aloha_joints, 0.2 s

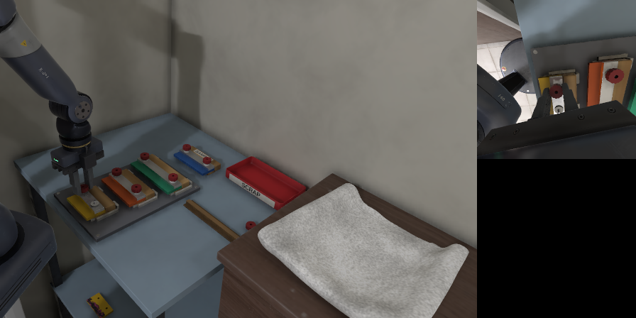R joints 21 21 127 0 32 -88, 297 -90 60, 0 0 -100, 92 -39 -1, 24. Torso joints 531. Camera -380 -543 652, 84 9 -53, 17 -98 10
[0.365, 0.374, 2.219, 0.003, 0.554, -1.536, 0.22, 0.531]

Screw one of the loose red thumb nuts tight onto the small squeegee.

[0.365, 0.377, 2.220, 0.003, 0.545, -1.053, 0.00, 0.531]
